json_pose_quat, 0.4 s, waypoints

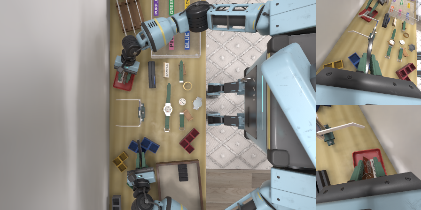R 645 -127 879, 34 56 -75, 94 -25 24, 30. L 539 241 988, 13 -70 -70, -98 -18 0, 12. Base. Camera 428 15 1810, 4 -1 -100, -100 0 -4
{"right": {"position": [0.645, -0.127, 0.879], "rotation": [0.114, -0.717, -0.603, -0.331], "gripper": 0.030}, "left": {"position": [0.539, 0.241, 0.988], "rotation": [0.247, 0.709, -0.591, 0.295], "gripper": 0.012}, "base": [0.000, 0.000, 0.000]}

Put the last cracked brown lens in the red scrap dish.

{"right": {"position": [0.643, -0.127, 0.891], "gripper": 0.031}, "left": {"position": [0.540, 0.242, 0.988], "rotation": [0.249, 0.707, -0.593, 0.293], "gripper": 0.000}}
